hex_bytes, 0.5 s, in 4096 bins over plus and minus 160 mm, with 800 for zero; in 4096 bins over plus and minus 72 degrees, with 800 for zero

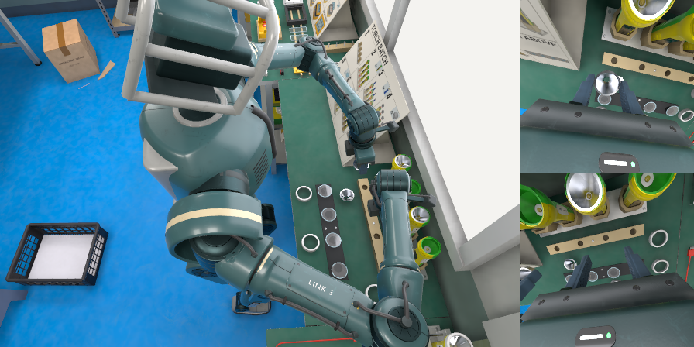R 275 841 347, 17 99 2, 6 1 -100, 60. L 248 863 542, 17 99 1, 5 0 -100, 45. Base. Camera 1007, -6 86 51, 100 7 0

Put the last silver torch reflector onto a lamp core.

3D06B2B117F87FC7FF73FC25B344EB7F38087FE9E5800800800
